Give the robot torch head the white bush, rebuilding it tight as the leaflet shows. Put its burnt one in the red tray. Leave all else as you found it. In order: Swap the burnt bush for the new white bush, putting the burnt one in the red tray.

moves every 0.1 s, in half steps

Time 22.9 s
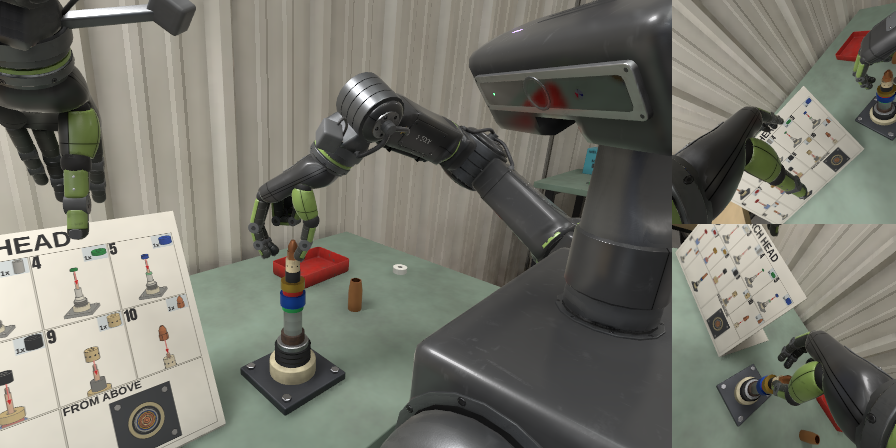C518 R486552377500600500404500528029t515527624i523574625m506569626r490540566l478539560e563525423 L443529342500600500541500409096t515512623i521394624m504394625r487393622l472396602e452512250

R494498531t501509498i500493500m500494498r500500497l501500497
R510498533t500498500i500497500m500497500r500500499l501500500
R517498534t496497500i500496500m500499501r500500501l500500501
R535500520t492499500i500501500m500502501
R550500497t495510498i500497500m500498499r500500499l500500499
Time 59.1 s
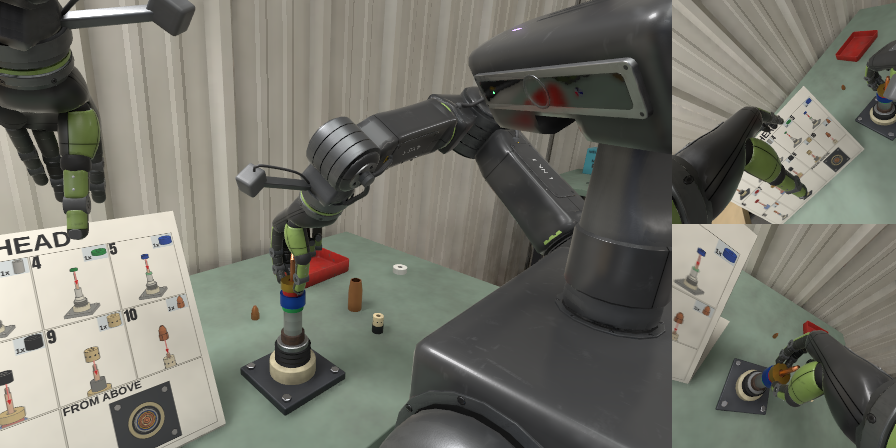C518 R488564380500600500451500587026t515526624i525566625m506567625r490540563l479539556e557509410 L443529342500600500541500409096t515512623i521394624m504394625r487393622l472396602e452512250

R502498502500496500500i497484495
R502498502500466500500r500500497
R502498500500430500500m499484494r500500497l500500498
R502498500500410500500
R502498500500406500500e556552553
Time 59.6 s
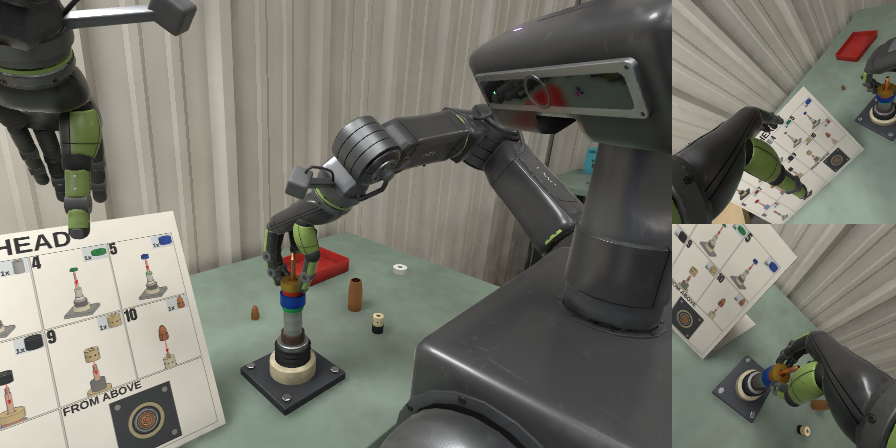C518 R488564380500600500414500552025t517526624i524566625m505566625r491540558l479540553e565515418 L443529342500600500541500409096t515512623i521394624m504394625r487393622l472396602e452512250

R502498500500406500500t501530489r499501498l500501498
R502498500500406500500
R502500500500406500500
R502500500500410500500t500530489r500502499l500501499
R502500500498440500500
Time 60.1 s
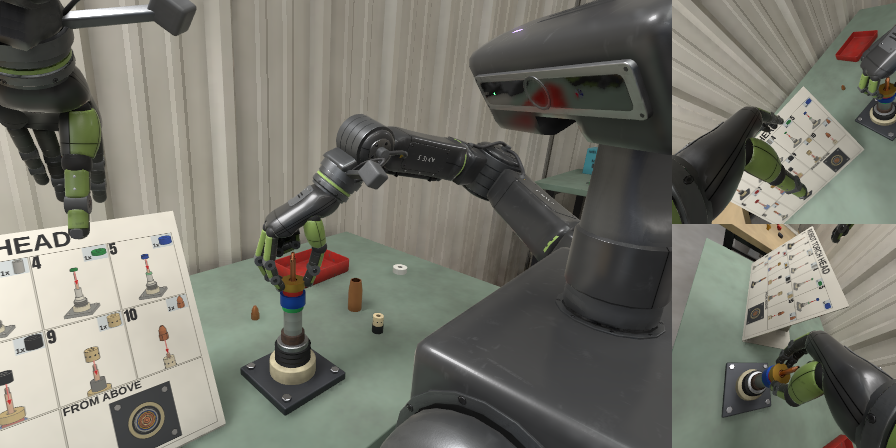C518 R488564380500600500404500472025t517526624i524565625m505566625r490542556l478541551e573531429 L443529342500600500541500409096t515512623i521394624m504394625r487393622l472396602e452512250

R502500500498476502500
hold
R500500500502500500500
Rt499530489r500501499
Rt499524492i498487496m500488495
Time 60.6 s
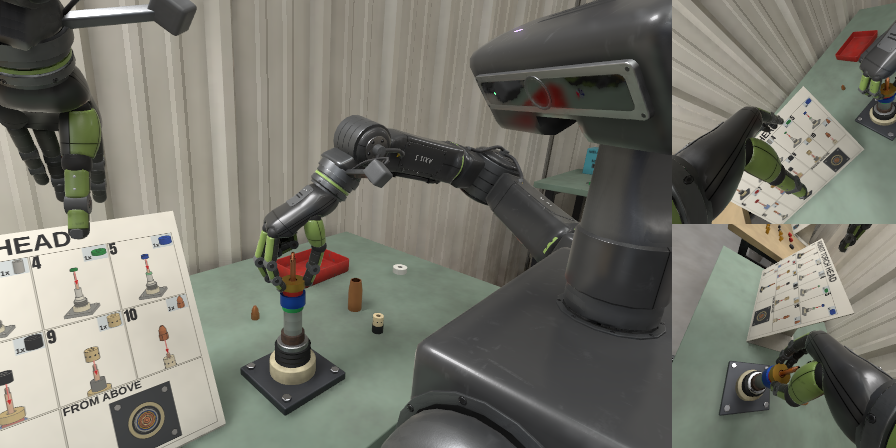C518 R488564380500600500406500467025t516525624i524565625m505566625r490543556l478542551e573533429 L443529342500600500541500409096t515512623i521394624m504394625r487393622l472396602e452512250

R502498500t499510498i499495499m500495499r499500500
Rt500499500i500501500m500501500r500499500
Rt501497500i500503500m500503500
R502498502500504500500t501496500i500505500m500505500
R502498502500530500500t500487500i500516500m500516500r500499504l500500503
R502498502500564500500t499477500i500524500m501523500l500499503e504452483
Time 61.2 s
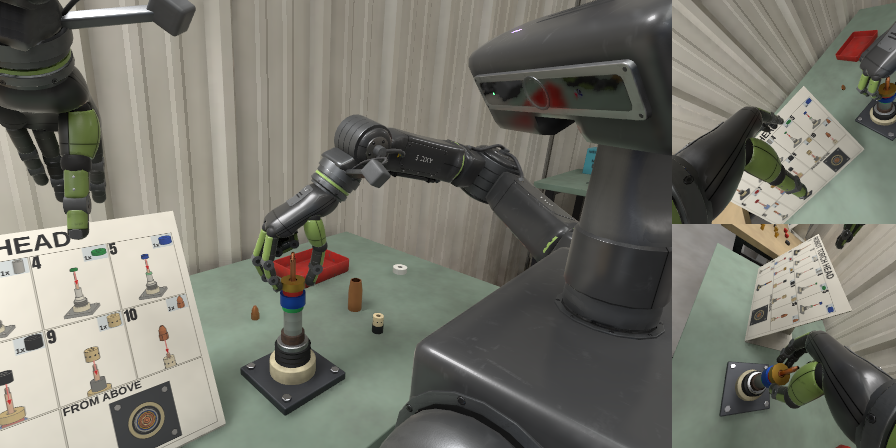C518 R488564380500600500403500476039t517519624i524572626m505573626r490542557l478542551e573531429 L443529342500600500541500409096t515512623i521394624m504394625r487393622l472396602e452512250

R502496500500580500500t499482500r500499508l501498506
R500496498500580502500l500499503
R489500495500554502500i500503500
R479502493r500500502l500500502
R474502505r500500502
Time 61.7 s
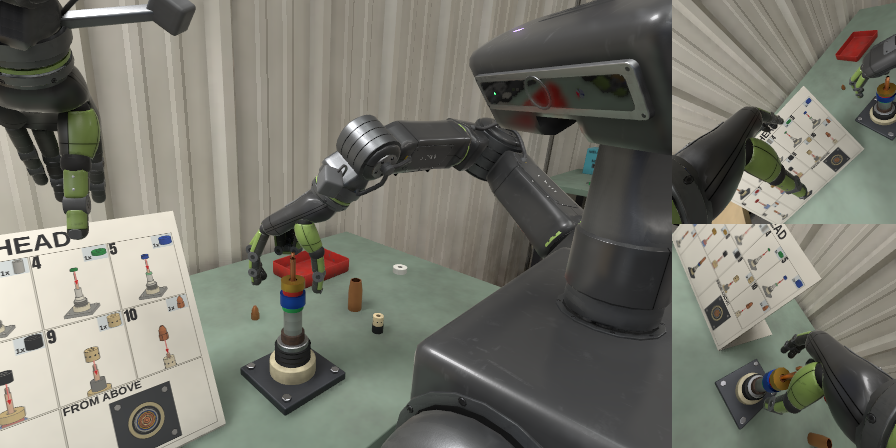C518 R486564379500600500404500529076t515501624i524592626m506592625r490541564l478540556e568520423 L443529342500600500541500409096t515512623i521394624m504394625r487393622l472396602e452512250

R475500522t500501500
R482500529l500500502
R490498528500500500500t499501500
R489498526t497505501e502500500
R481498523t496508501l501499501
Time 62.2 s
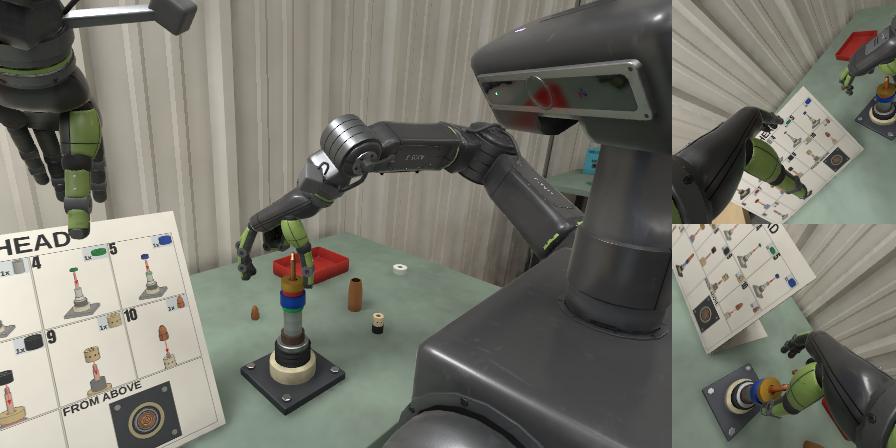C518 R481564385501600500404501529084t517494624i524592626m506592625r490541566l478540559e567522423 L443529342500600500541500409096t515512623i521394624m504394625r487393622l472396602e452512250

R474498518t496511501
R469498510t499514501
R467498494t504515501
R473496477t507513501
R488496467t509508501
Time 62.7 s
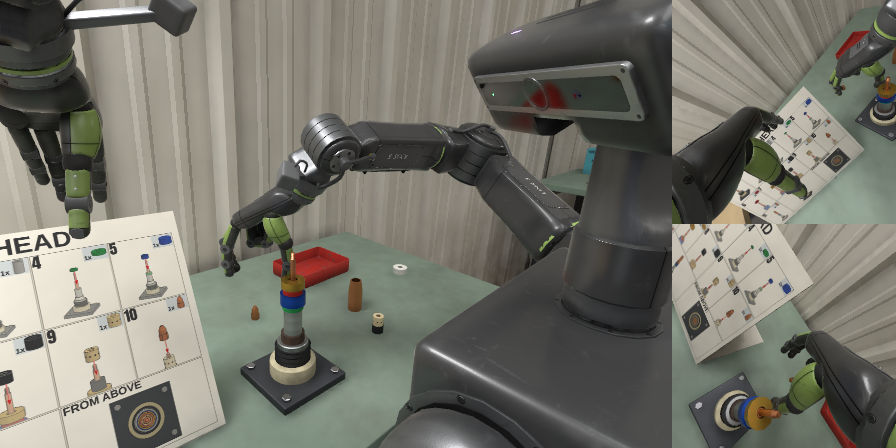C518 R474564386500600500404500528070t508507624i524592626m506592625r490541566l479539560e562522421 L443529342500600500541500409096t515512623i521394624m504394625r487393622l472396602e452512250

R503496463t510502501
R518498469t509496501
R528498482t505493501
R531500492t503490500
R532500500t499487500
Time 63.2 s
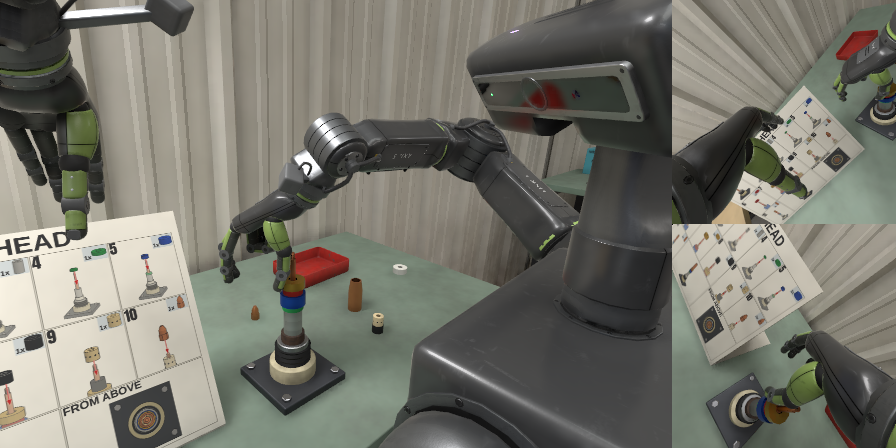C518 R477564380500600500404500529064t523514625i524592626m506592625r490541566l479539560e562520420 L442529342500600500541500409096t515512623i521394624m504394625r487393622l472396602e452512250

R530500510t495485499
R525498519t491485499
R516498526t489489499
R504498530t487495499
R494498527t488501499
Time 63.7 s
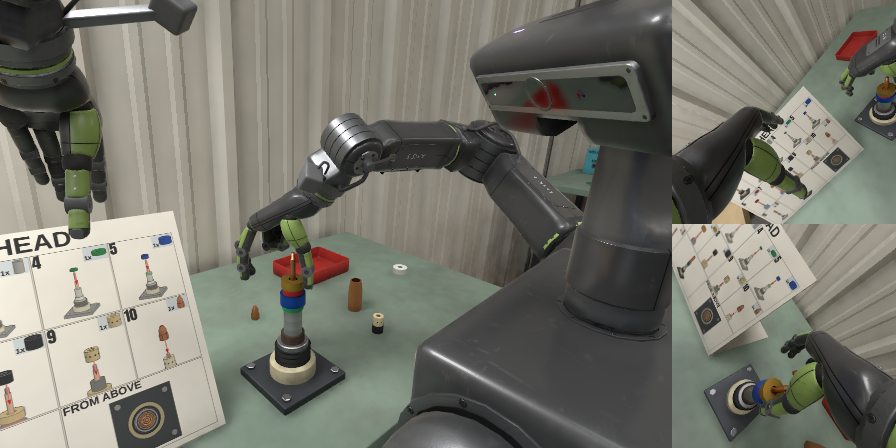C518 R481564384500600500404500529084t516493623i524592626m506592625r490541566l479539560e567522423 L443529342500600500541500409096t515512623i521394624m504394625r487393622l472396602e452512250

R485498520t493504500
R476498513t495507500
R471498508t499508501
R471498494t503509501
R475498479t507508501
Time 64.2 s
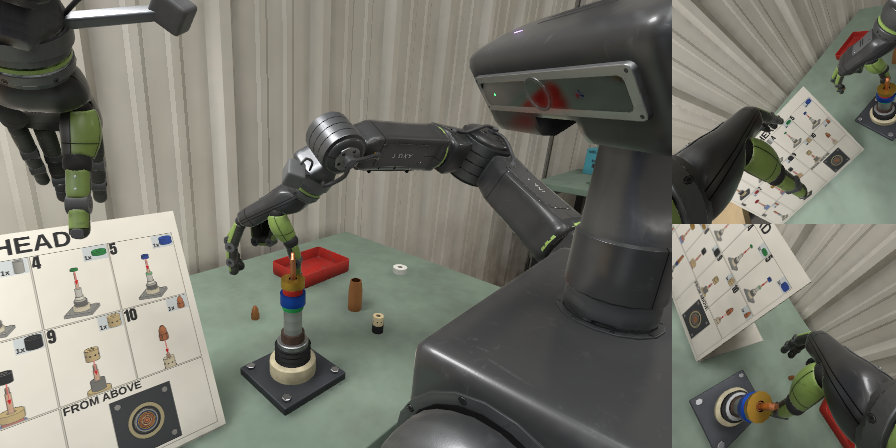C518 R476564387500600500404500528080t506497623i524592626m506592625r490541566l479539560e563523422 L443529342500600500541500409096t515512623i521394624m504394625r487393622l472396602e452512250

R488498469t510507502
R501498464t513504502
R518498465t515499502
R529500474t515493501
R534500485t512486500e519490504
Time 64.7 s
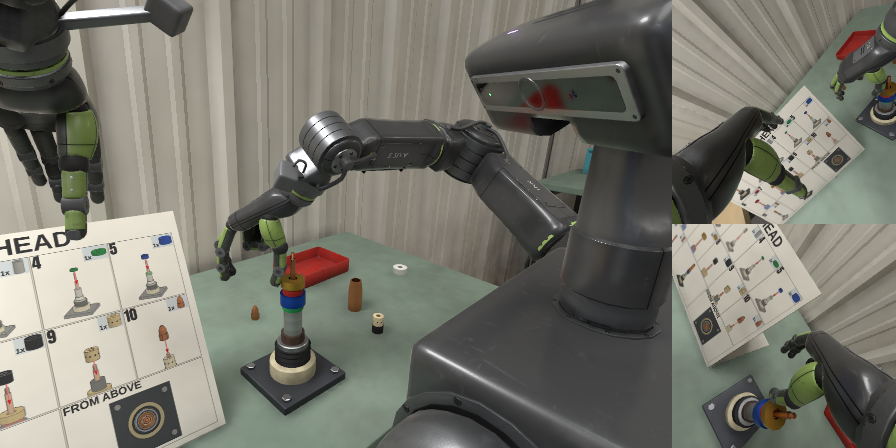C518 R475563380500600500404500528061t518516625i524592626m506592625r490541566l479539560e561521420 L442529342500600500541500409096t515512623i521394624m504394625r487393622l472396602e452512250

R534500497t505483499
R530500510t499483499
R523500519t495487499
R511498523t494494499
R501498524t493498500
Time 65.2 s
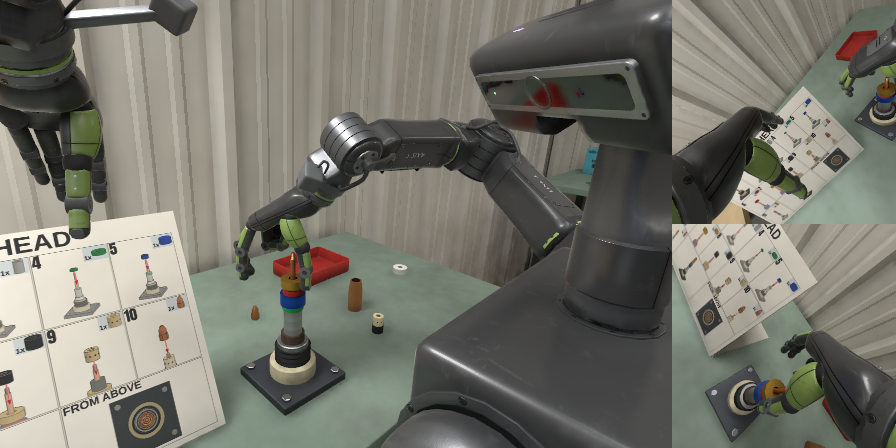C518 R481563383500600500404500529083t522494624i524592626m506592625r490541566l479539560e566521422 L443529342500600500541500409096t515512623i521394624m504394625r487393622l472396602e452512250

R493498521t493502500
R487498520t492506500
R478498517t492509501
R469498512t494512501
R465498497t500513501
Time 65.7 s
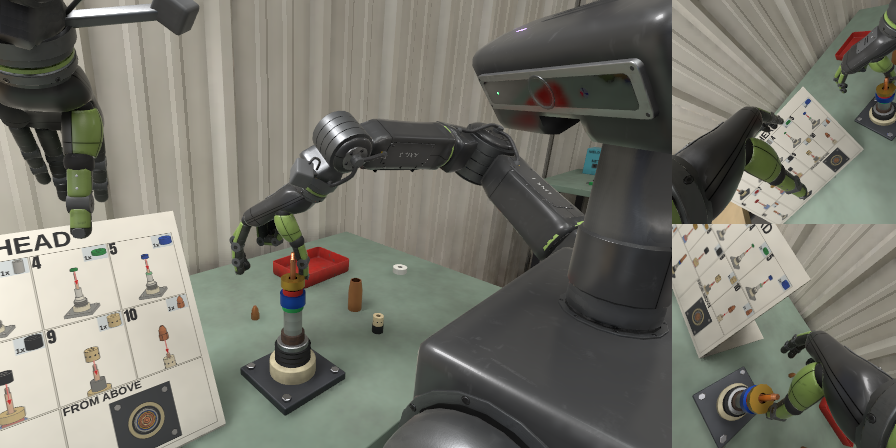C518 R478563387500600500404500528083t508495623i524592626m506592625r490541566l479539560e565522423 L443529342500600500541500409096t515512623i521394624m504394625r487393622l472396602e452512250

R469498478t505512501
R473498461t508509501
R479498448t511505501
R508498442t511499501
R542496452t503496501
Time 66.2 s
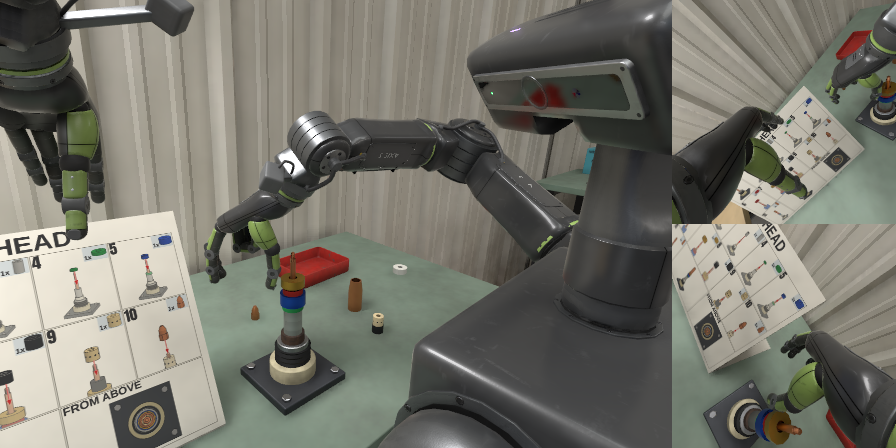C518 R472563378501600500404500528070t515507624i524592626m506592625r490541566l479539560e557520418 L442529341500600500541500409096t515512623i521394624m504394625r487393622l472396602e452512250

R566496483t500495500e542486511
R572496511e557494521
R549498516t499498500e541500517
Rt499499500
R502500500
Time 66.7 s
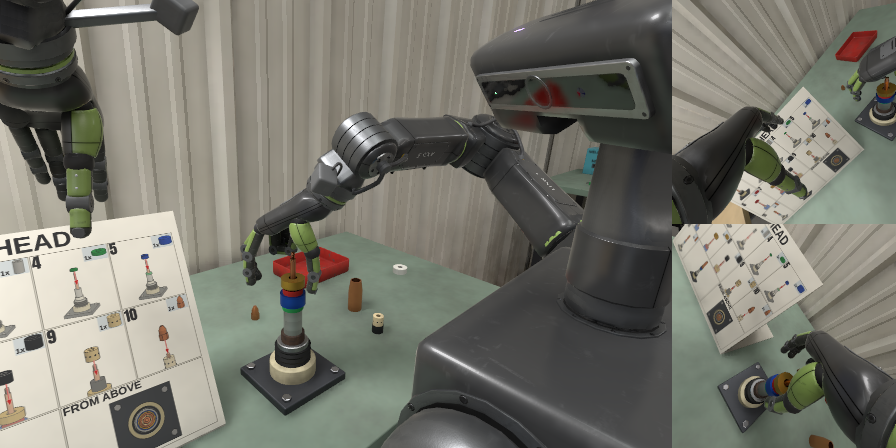C518 R485563377500600500404500529075t516502624i524592626m506592625r490541566l479539560e566519421 L443529342500600500541500409096t515512623i521394624m504394625r487393622l472396602e452512250

hold
R500498502
R492498519
R485500536
R485500538
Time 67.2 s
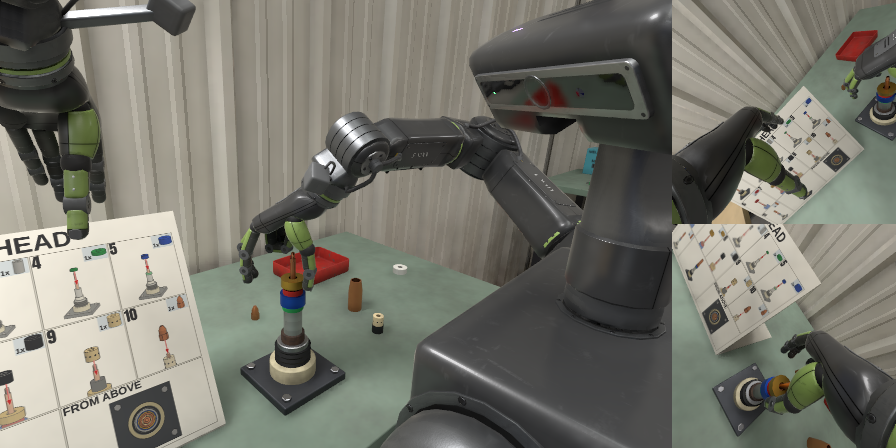C518 R483563379500600500404500528075t515502624i524592626m506592625r490541566l479539560e567520422 L443529342500600500541500409096t515512623i521394624m504394625r487393622l472396602e452512250

R488500532
R485498526
R481498523t498507501
R474498516t498510501
R467498508t502512501
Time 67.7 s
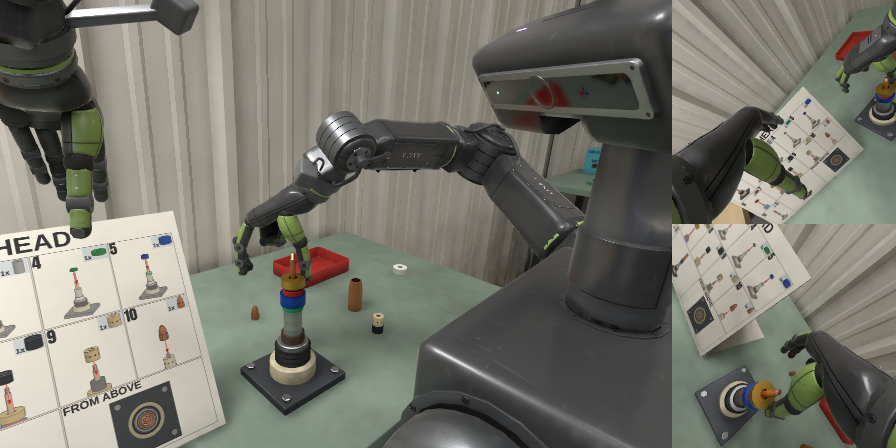C518 R479563387500600500404500528082t510495623i524592626m506592625r490541566l479539560e566522423 L443529342500600500541500409096t515512623i521394624m504394625r487393622l472396602e452512250

R467498492t505513501
R473498477t508511502
R487498465t509507501
R503498461t510501501
R518498469t509497500
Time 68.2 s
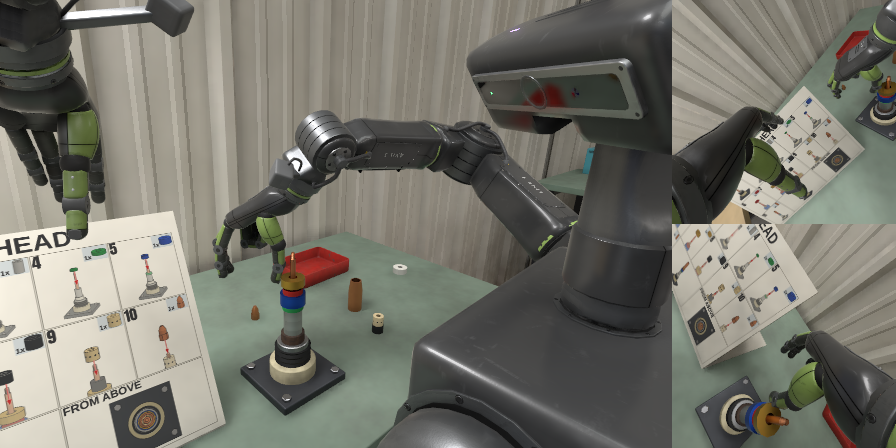C518 R473563383500600500404500528066t512512625i524592626m506592625r490541566l479539560e560521420 L442529342500600500541500409096t515512623i521394624m504394625r487393622l472396602e452512250

R528498480t507493500
R533500490t504490500
R532500498t500487500
R530500510t495485500
R525498519t491486499
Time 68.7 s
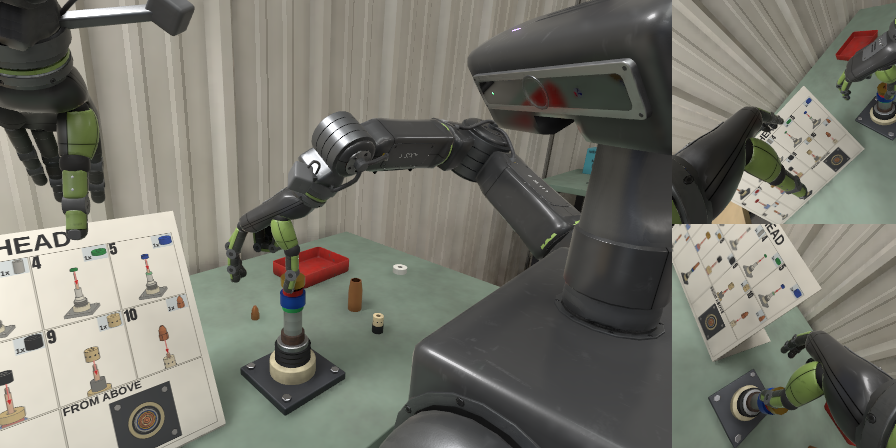C518 R479563380500600500404500529072t525505625i524592626m506592625r490541566l479539560e564521422 L443529341500600500541500409096t515512623i521394624m504394625r487393622l472396602e452512250

R515498524t490490499
R505498526t488496499
R493498523t491501499
R484498518t495504500e496498497
R477498511t498506500
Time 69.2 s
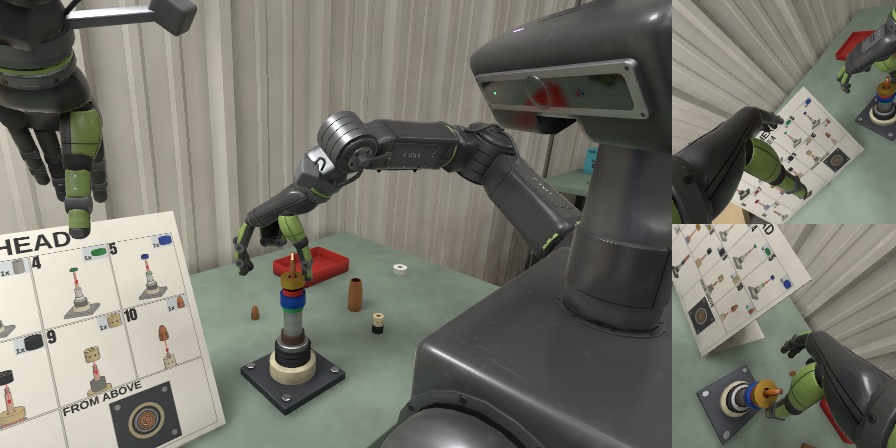C518 R480563386500600500404500529083t509494623i524592626m506592625r490541566l479539560e566522423 L443529342500600500541500409096t515512623i521394624m504394625r487393622l472396602e452512250

R474498503t502507501
R473498492t505507501
R475498479t508505501
R477498463t510502501
R481500448t511499501
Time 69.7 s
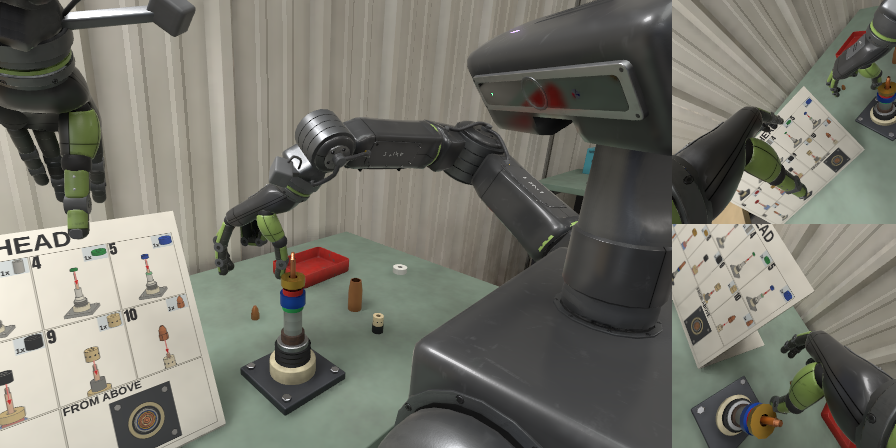C518 R472563384500600500404500528071t512506624i524592626m506592625r490541566l479539560e560521420 L443529342500600500541500409096t515512623i521394624m504394625r487393622l472396602e452512250

R511498446t508497501
R544498454t501498500
R566498483t498498500
R570498511
R547498516
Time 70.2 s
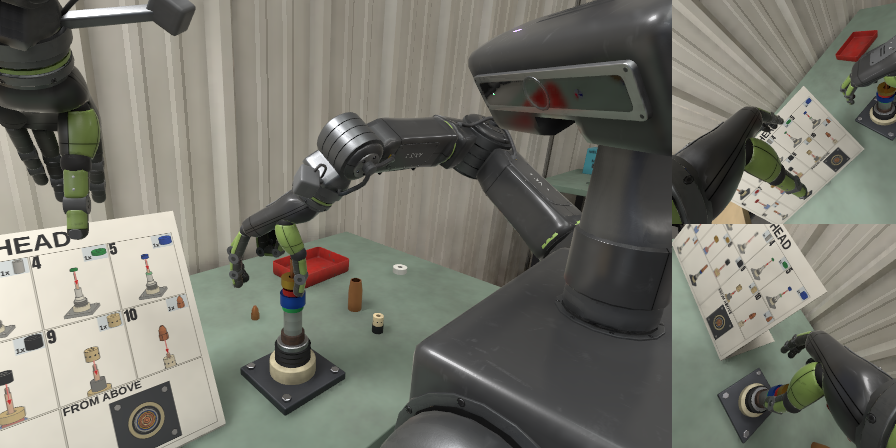C518 R482563376500600500404500529075t516502624i524592626m506592625r490541566l479539560e564519421 L443529342500600500541500409096t515512623i521394624m504394625r487393622l472396602e452512250

R519498506
hold
hold
hold
R502498502
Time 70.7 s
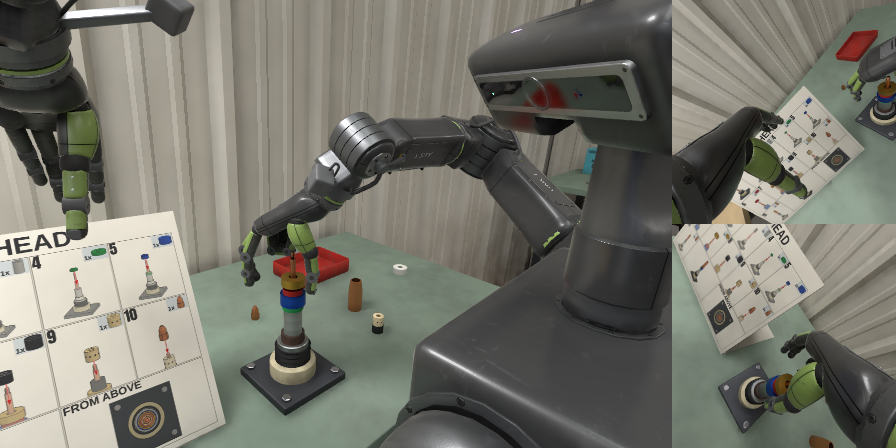C518 R484563377500600500404500528076t516502624i524592626m506592625r490541566l479539560e566519421 L443529342500600500541500409096t515512623i521394624m504394625r487393622l472396602e452512250

R507498505t499505500i500497500m500495500
R511496509
R518496512t500505500i500497500m500495500
R520496515t500505500i500497500m500495500
R518496512t500504500i500497500m500495500
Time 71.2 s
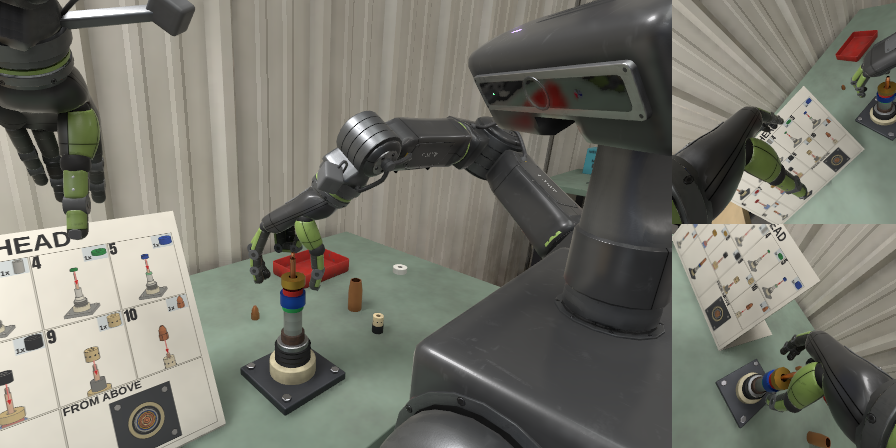C518 R487563379500600500404500528065t515507624i524589626m506586625r490541566l479539560e569520423 L443529342500600500541500409096t515512623i521394624m504394625r487393622l472396602e452512250

R509498507t500504500i500497500m500495500
Rt500504500i500497500m501495500
Rt500504500i500497500m501495500
R502498500t500504500i500496500m500495500
Rt500504500i500496500m500495500
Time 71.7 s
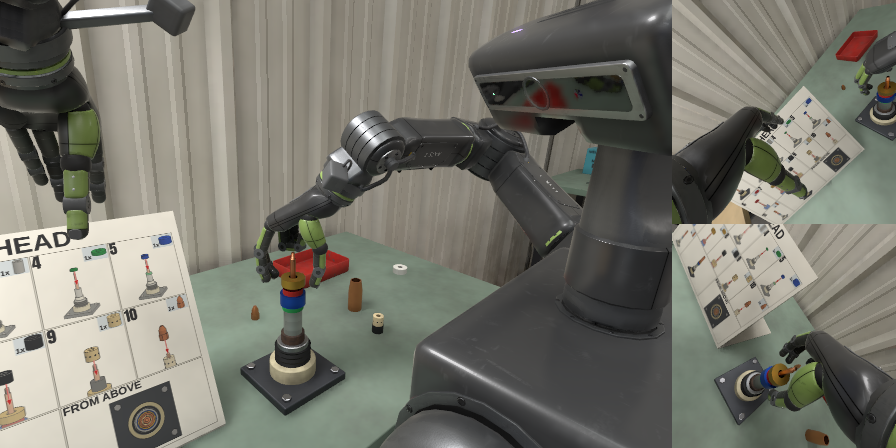C518 R488563380500600500404500528053t515513624i524584626m507578625r490541566l479539560e570520423 L443529342500600500541500409096t515512623i521394624m504394625r487393622l472396602e452512250

Rt500504500i500496500m500495500
Rt500504500i500496500m500495500
Rt500504500i500495500m500495500
Rt500504500i500495500m500495500
Rt500504500i500494500m500495500
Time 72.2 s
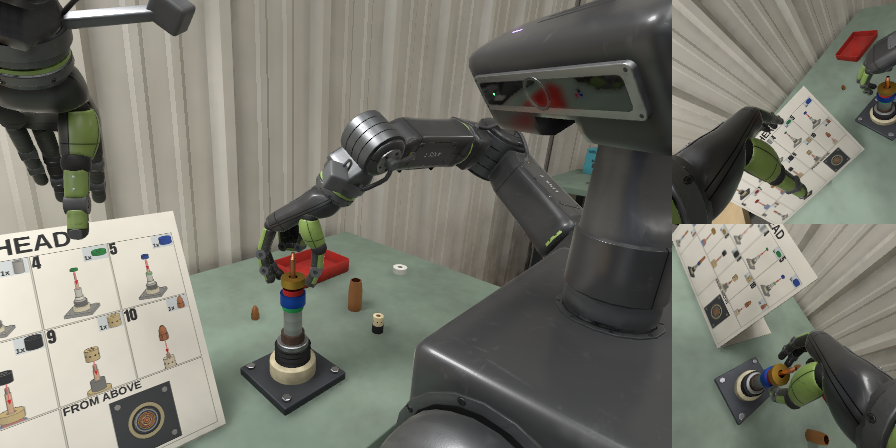C518 R488563380500600500404500528040t515519624i524577626m506571625r490541566l479539560e570520423 L443529342500600500541500409096t515512623i521394624m504394625r487393622l472396602e452512250

Rt500504500i500494500m500495500
Rt500504500i500494500m500495500
Rt500501500i500494500m500495500
Rt500499500i500493500m500500499
Ri500493500
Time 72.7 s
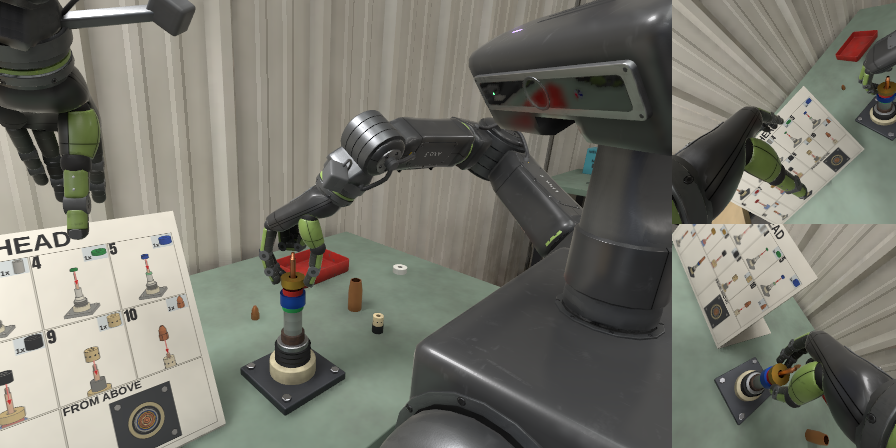C518 R488563380500600500404500528031t515521625i524568626m506566626r490541566l479539560e570520423 L443529342500600500541500409096t515512623i521394624m504394625r487393622l472396602e452512250

Ri500493500
Rt500504499i500497499m500498500
Rt501510498i499496498m500495499r500500498l500501498
Rt501515497i499493497m500493498r500500497l500500497
Rl501500497
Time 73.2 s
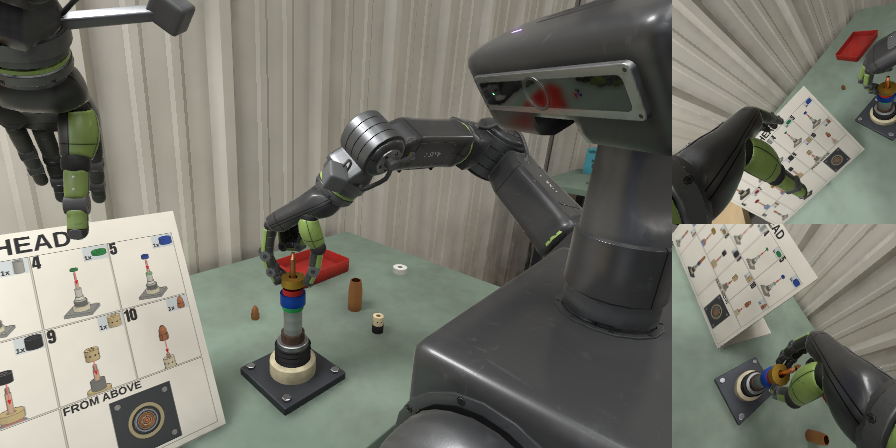C518 R488563380500600500404500528029t515522624i524565626m507566625r490541565l479539558e570520423 L443529342500600500541500409096t515512623i521394624m504394625r487393622l472396602e452512250

Rt501510498i499494498m500495498r500500497l501500497
R502494500r500500497
R502488500l500500498
R504474499r500500497l500500498
R504458499e507478491
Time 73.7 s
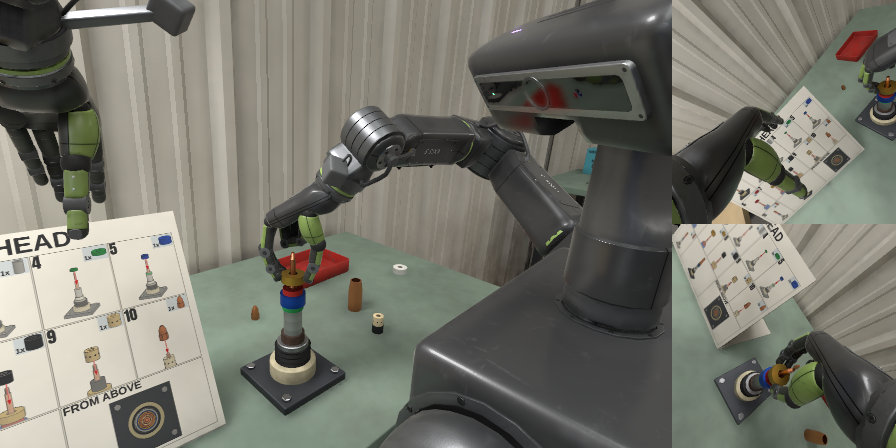C518 R488560380500600500404500528028t515522624i524565625m507566625r490540561l479539555e571519423 L443529342500600500541500409096t515512623i521394624m504394625r487393622l472396602e452512250

R502446502r500500497l500501498
R502442502
R502444502t501512498m499495499r499501498l500501498
R503450508t501513497i499493498m499494498
R503464522t501515497m499493498l500501499
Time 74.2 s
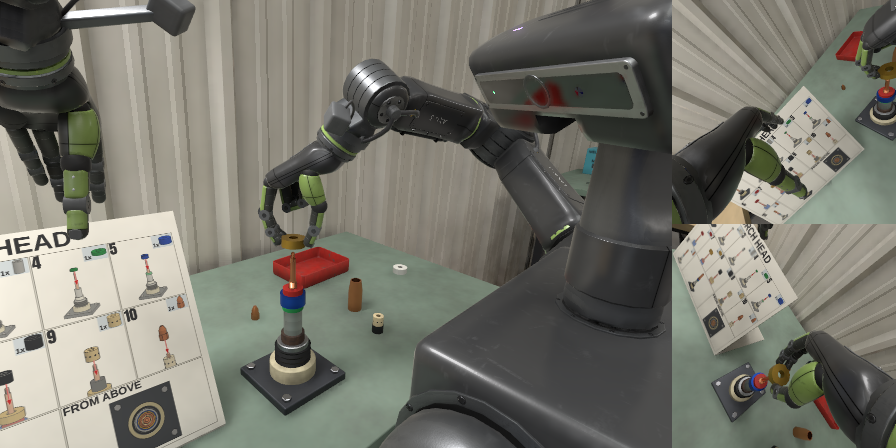C518 R488547381500600500404500528028t515522624i524565625m506565625r490541557l479541552e572514420 L443529342500600500541500409096t515512623i521394624m504394625r487393622l472396602e452512250

R506480546r500501499l500501499
R509496567500502500500i499492498
R511518579500504500500r500501499
R509540580500504500500
R507564568500506500500
